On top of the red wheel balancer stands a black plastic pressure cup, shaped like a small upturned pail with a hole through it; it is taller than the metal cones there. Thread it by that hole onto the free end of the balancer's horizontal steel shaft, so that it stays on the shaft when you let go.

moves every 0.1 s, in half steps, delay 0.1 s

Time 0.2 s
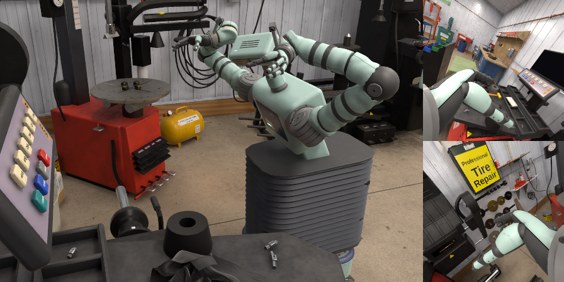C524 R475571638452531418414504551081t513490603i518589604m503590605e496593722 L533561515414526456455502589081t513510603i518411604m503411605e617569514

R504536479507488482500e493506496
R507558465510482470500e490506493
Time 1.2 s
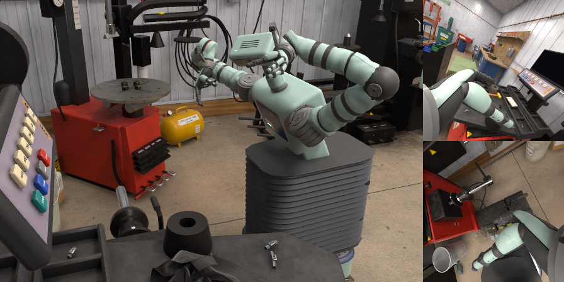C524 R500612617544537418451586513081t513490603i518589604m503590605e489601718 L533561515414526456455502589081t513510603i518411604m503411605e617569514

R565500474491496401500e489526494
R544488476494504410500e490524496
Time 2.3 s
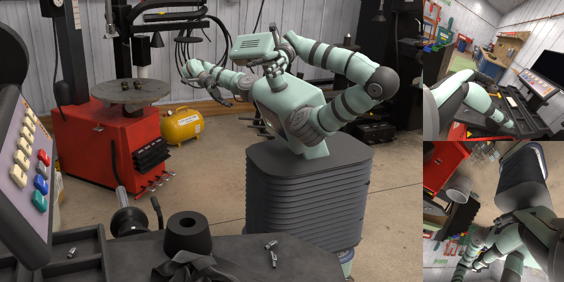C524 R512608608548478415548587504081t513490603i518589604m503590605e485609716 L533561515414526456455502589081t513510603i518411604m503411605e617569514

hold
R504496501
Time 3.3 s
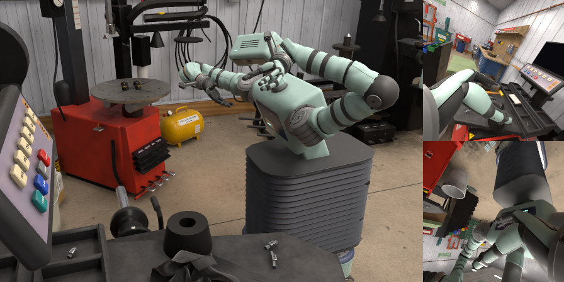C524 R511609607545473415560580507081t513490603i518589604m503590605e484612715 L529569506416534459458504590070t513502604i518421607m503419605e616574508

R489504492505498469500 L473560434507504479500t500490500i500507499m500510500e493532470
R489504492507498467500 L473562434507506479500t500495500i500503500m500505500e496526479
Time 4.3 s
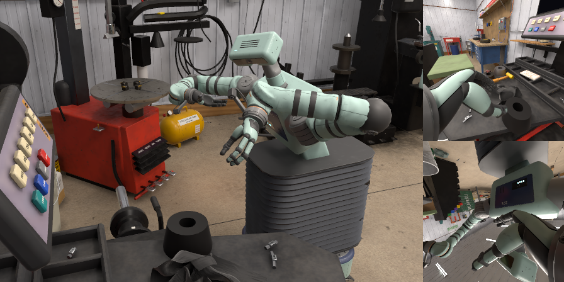C524 R501612601527461412594529516081t513490603i518589604m503590605e480626709 L511607470434571474471508595044t513488605i518432606m504432605e608586496

R484504490507498470500 L466566441504504482500
R487504490507500473500 L470560451503504486500
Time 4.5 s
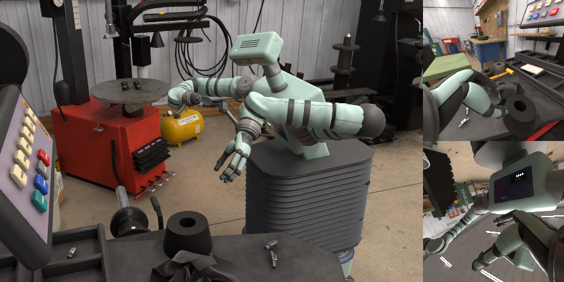C524 R499613600523460411597517518081t513490603i518589604m503590605e479629707 L507615463440576476473508596046t513489605i518431605m504431605e603589493

R490502493506500477500 L477550461501502490500
R493500496503498483500 L484534473
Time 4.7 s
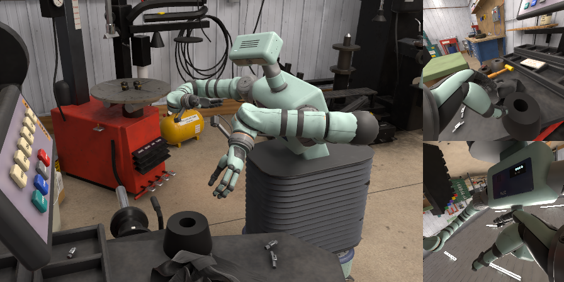C524 R497613599519461410598507518081t513490603i518589604m503590605e479632706 L504622458443579478475509596046t513490605i518431605m504431605e599592490

R494500497503498489500 L490522485
R497498500501500493500 L494508494500500500500
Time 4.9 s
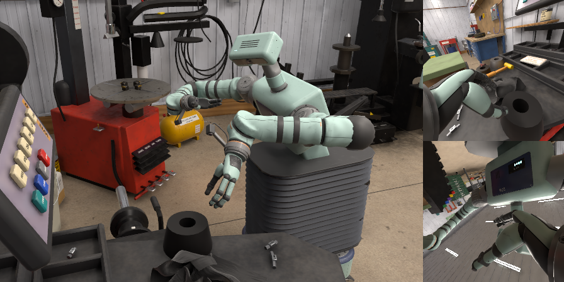C524 R496614598518461410598501519081t513490603i518589604m503590605e479633705 L502625455444580478475509596046t513490605i518431605m504431605e596595489

L499500499
L501498501
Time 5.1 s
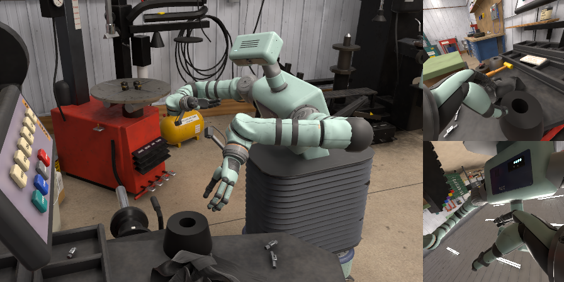C524 R496614598517461409598498519081t513490603i518589604m503590605e479634705 L501626455444580479475508597046t513490605i518431605m504431605e595596488

hold
hold
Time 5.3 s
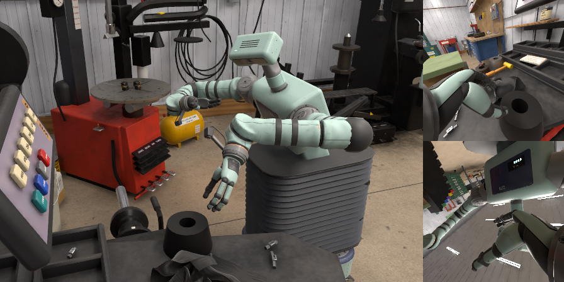C524 R496614598517461410598498519081t513490603i518589604m503590605e479634705 L501626455444580479475508597046t513490605i518431605m504431605e595596488

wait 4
L504494501
L506492503
hold
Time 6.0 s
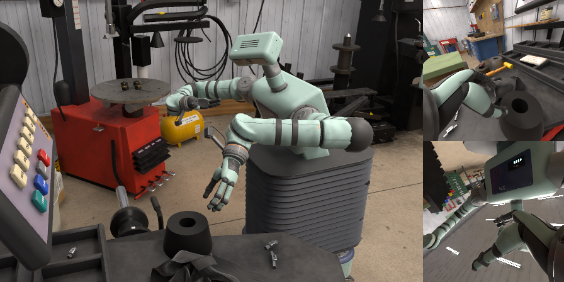C524 R496614598517461410598499519081t513490603i518589604m503590605e479634705 L501626455444580479475509596046t513490605i518431605m504431605e595596488

hold
hold
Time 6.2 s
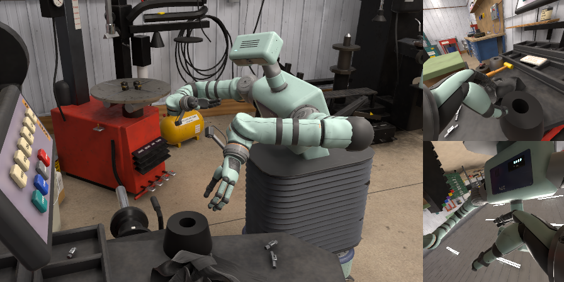C524 R496614598517461410598499519081t513490603i518589604m503590605e479634705 L502626455444580479475509596046t513490605i518431605m504431605e596596488

L487504487
L474512472
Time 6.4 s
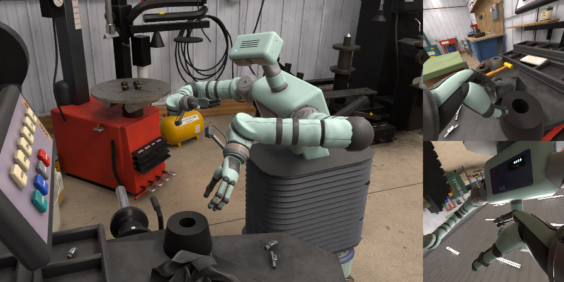C524 R496614598517461410598499519081t513490603i518589604m503590605e479634705 L501626455444580479475509597046t513490605i518431605m504431605e596596488

R501498501 L467522465
L467530465
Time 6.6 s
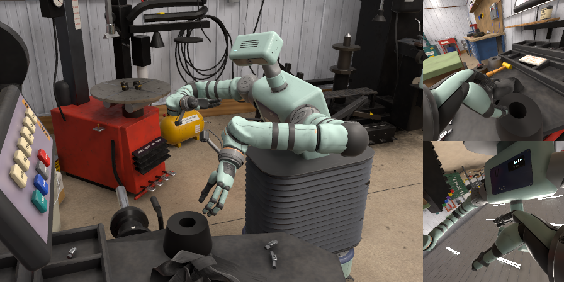C524 R496614598517461410598499519081t513490603i518589604m503590605e479634705 L498628451445580479475508597046t513490605i518431605m504431605e592599487

L472540472
L476546482
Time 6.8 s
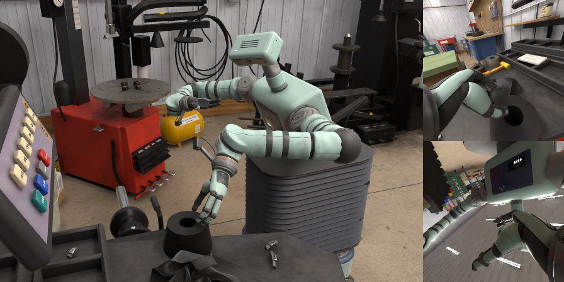C524 R496614598517461410598499519081t513490603i518589604m503590605e479634705 L494633447445581479475508597046t513490605i518431605m504431605e588603486

L484544490
L491536497
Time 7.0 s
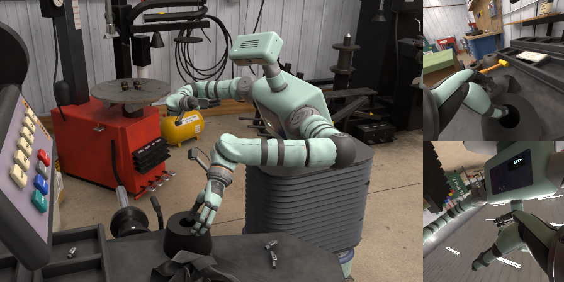C524 R496614598517461410598499519081t513490603i518589604m503590605e479634705 L491638445445581479475508597046t513490605i518431605m504431605e585606485

L497526500
L500514500
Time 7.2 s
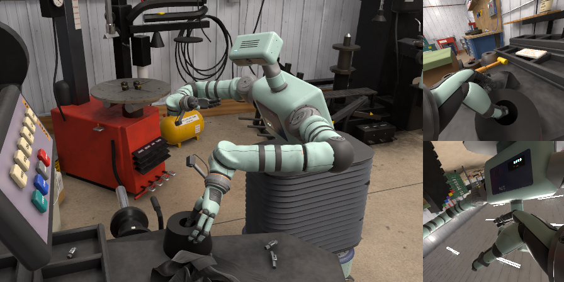C524 R496614598517461410598499519081t513490603i518589604m503590605e479634705 L490642445444580479475508597046t513490605i518431605m504431605e584608484

L500504500
L501500501
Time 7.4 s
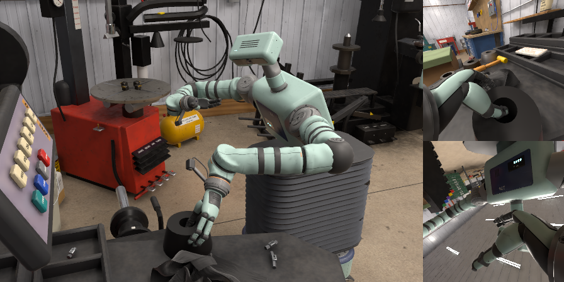C524 R496614598517461410598499519081t513490603i518589604m503590605e479634705 L490644444444580479475508597046t513490605i518431605m504431605e584609484

hold
hold
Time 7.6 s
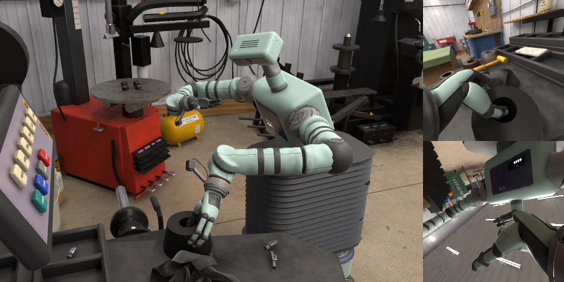C524 R496614598517461410598499519081t513490603i518589604m503590605e479634705 L490644444444580479475508597046t513490605i518431605m504431605e584609484

hold
Lt500495500i500505500m500505500
hold
Li500505500m500505500
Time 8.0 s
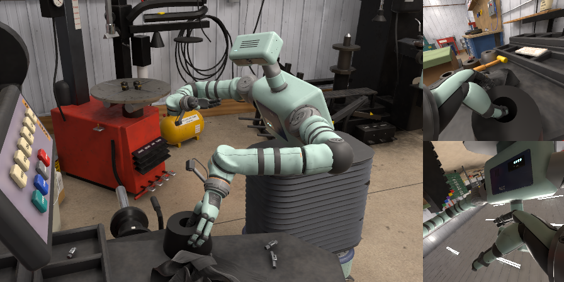C524 R496614598517461410598499519081t513490603i518589604m503590605e479634705 L490644444444580479475508597045t513489605i518432605m504432605e584609484

Lt500496500i500505500m500505500
Lt500496500i500505500m500505500
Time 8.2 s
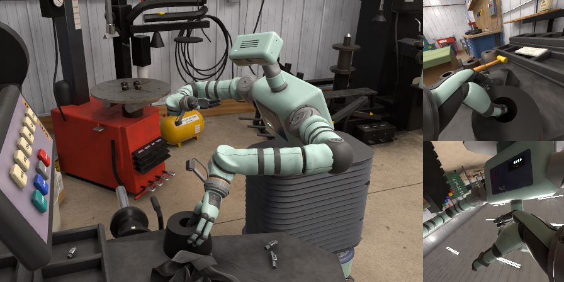C524 R496614598517461410598499519081t513490603i518589604m503590605e479634705 L490644444444580479475508597038t513486605i518436605m504436605e584609484

Lt500496500i500505500m500501500
Lt500495500i500505500
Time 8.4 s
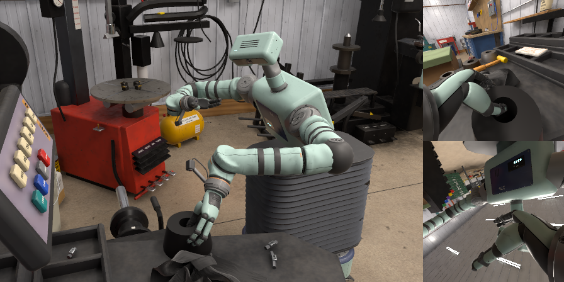C524 R496614598517461410598499519081t513490603i518589604m503590605e479634705 L490644444444580479475509597033t513484605i518439605m504437606e584609484

Lt500495500i500505500
Lt500499500i500501500m500501500
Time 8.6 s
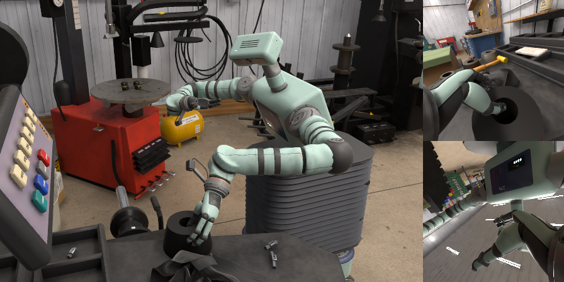C524 R496614598517461410598499519081t513490603i518589604m503590605e479634705 L490644444444580479475508597030t513482605i518441605m504438606e584609484

Lt501485496i500510497m500506498
Lt503471489i499520493m500511497
Lt505461481i499526489m500515495
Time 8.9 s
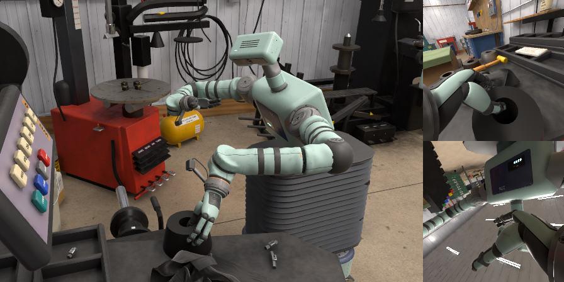C524 R496614598517461410598499519081t513490603i518589604m503590605e479634705 L490644444444580479475508597028t513481605i518442606m504438605e584609484

L501490501
L501482501t505463481i499527488m500515495
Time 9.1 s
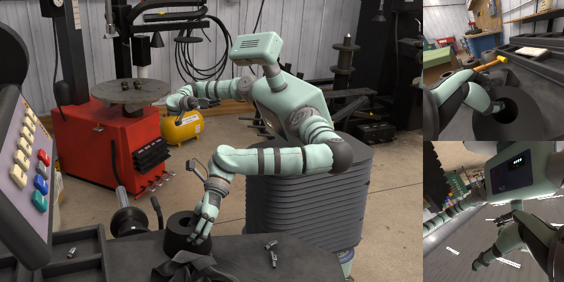C524 R496614598517461410598499519081t513490603i518589604m503590605e479634705 L490644444444580479475508597024t512478604i518443605m503440605e584609484

L501468501
L503452503t506463481
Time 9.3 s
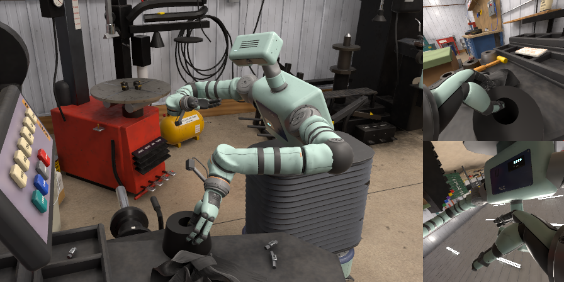C524 R496614598517461410598499519081t513490603i518589604m503590605e479634705 L490643444445580479475508597024t512478604i518443605m503440605e584609484

L504448504500500500500
L503460506
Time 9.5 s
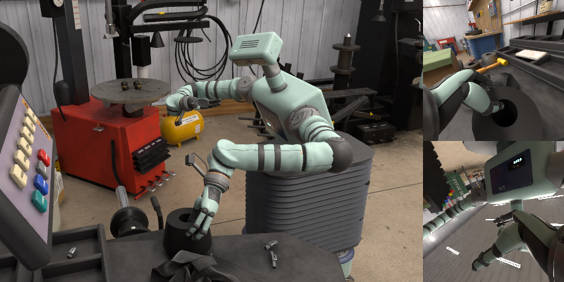C524 R496614598517461410598499519081t513490603i518589604m503590605e479634705 L490639444445580479475509596024t510478604i519444605m503440605e584608484

L501478504
L501488501t509462481i498525489m501515495
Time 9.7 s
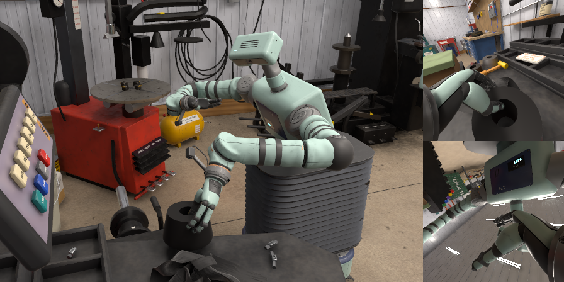C524 R496614598517461410598499519081t513490603i518589604m503590605e479634705 L490635445445581478475509596024t510478604i519444605m503440605e584607485

hold
hold
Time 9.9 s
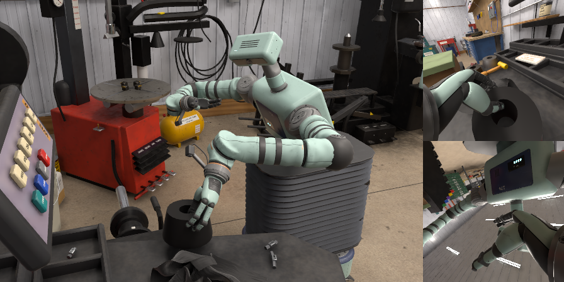C524 R496614598517461410598499519081t513490603i518589604m503590605e479634705 L490634444445581479475509597024t510478604i519444605m503440605e584607485

hold
R497500500503500491500 L496488530500506500500
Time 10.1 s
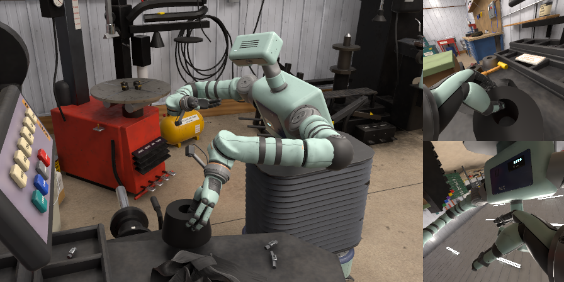C524 R496614598517461410598499519081t513490603i518589604m503590605e479634705 L490634444445581479475509597024t512479604i519444605m504440605e584607485

R491502494504500482500 L488482558500514500500
R486504492506498475500 L482478581501522499500
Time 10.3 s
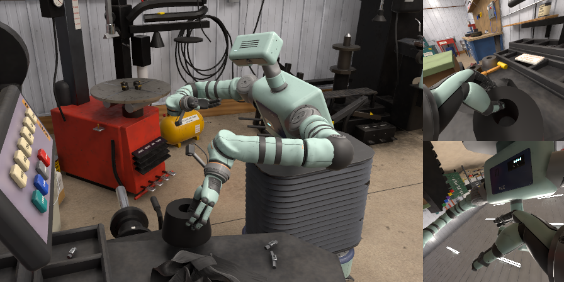C524 R496614598516461409598496519081t513490603i518589604m503590605e479634705 L490634447444581479477509597024t512479604i519444605m504440605e584607485

R483506489507498470500 L479478595501526499500
R482506487508498466500 L477478603503528500500
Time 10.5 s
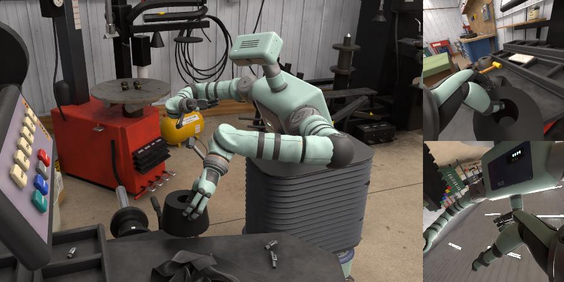C524 R494615596513462408597486519081t513490603i518589604m503590605e479637704 L487632455443581484485509598024t512479604i519444605m504441605e584606485

R482506487508498466500 L475480605503530500500
R483508486508498466500e497520486 L475484605501532499500
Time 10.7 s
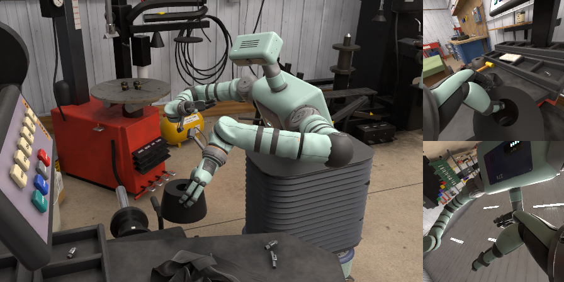C524 R491616595509463407594473519081t513490603i518589604m503590605e479639702 L485630466442581490495509599024t512479604i519444605m504441605e583605485

R483508486508498466500e499518487 L475486605501534499500e472506500
R483508486508498466500e500522486 L474488603501534499500t508461480e467506499
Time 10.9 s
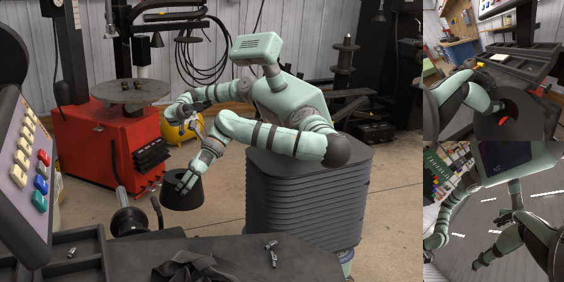C524 R489617593505465406590461519081t513490603i518589604m503590605e479641701 L482629478442581497507509599024t512479604i519444605m504441605e582606485

R484508487508498466500e503522486 L474488603501534499500
R484512485508498466500 L475492605503534500500
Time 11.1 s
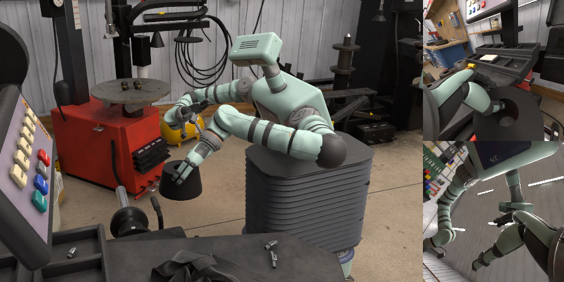C524 R487618591502468405584448519081t513490603i518589604m503590605e479643700 L479628489443582504519509598024t512479604i519444605m504441605e579606485

R483510483508498466500 L474492606503534500500
R484512485510498467500 L472494605501534499500
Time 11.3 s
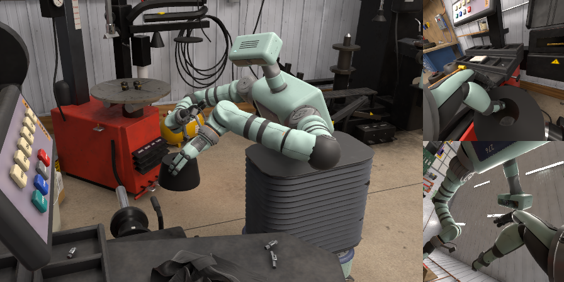C524 R485620589498471404576437518081t513490603i518589604m503590605e479646699 L476628501444582511531508595024t513479604i519444605m504441605e575608485

R484512485510498467500 L472496605503534497500
R486512483508498466500 L474496606503532497500
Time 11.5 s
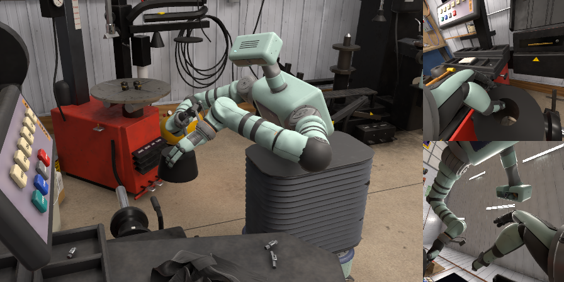C524 R483622587496475403567428516081t513490603i518589604m503590605e479648697 L473628512446582518543508590024t513479604i519444605m504441605e569609485

R486514483508500466500 L477496603501530499500
R486514483510500467500 L478496591503526500500
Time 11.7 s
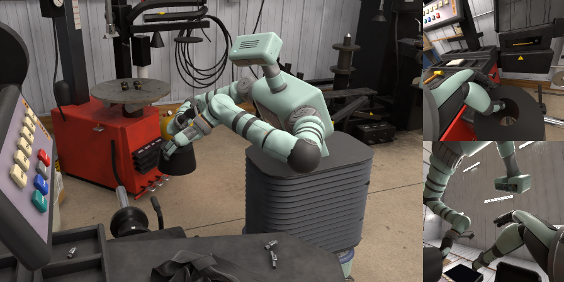C524 R481624585494479403557419514081t513490603i518589604m503590605e480651696 L470628524450583525553507584024t513479604i519444605m504441605e562611487

R487514482510498467500 L481496576503520500500
R489514480508498466500e503516486 L488496555500514500500
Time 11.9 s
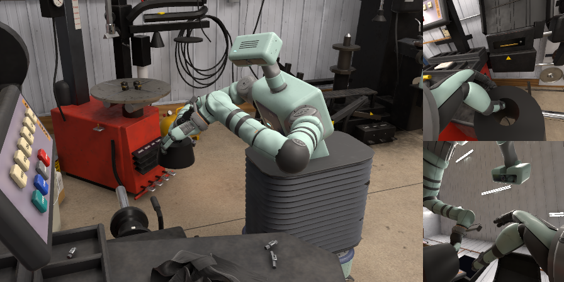C524 R479626583492483402546412511081t513490603i518589604m503590605e481653695 L468628534453583530562506578024t513479604i519444605m504441605e555612489

R490516482508498466500 L493496535500510500500
R491518480510498467500 L497494520
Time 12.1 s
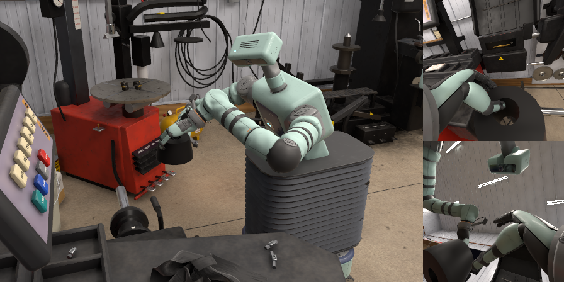C524 R477628580491487401534406509081t513490603i518589604m503590605e481655693 L466629541455583533566506575024t513479605i519444605m504441605e551613491

R493518482508498469500
R494514483508500472500
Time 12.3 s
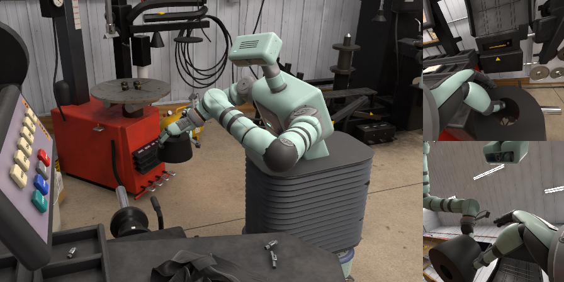C524 R476630578490492401521402506081t513490603i518589604m503590605e482657692 L465628543455583534567507573024t513479605i519444605m504441605e549613492

R494512486507500476500
R497508492506500483500
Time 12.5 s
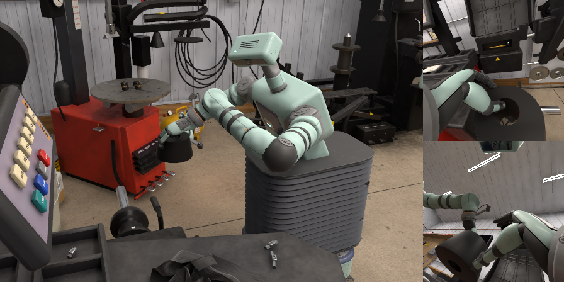C524 R475633576490496401510401503081t513490603i518589604m503590605e483660691 L465628543455583534568506573024t513479605i519444605m504441605e549613492

R500504494504500490500 L503496503501500499500
R501500499503500494500
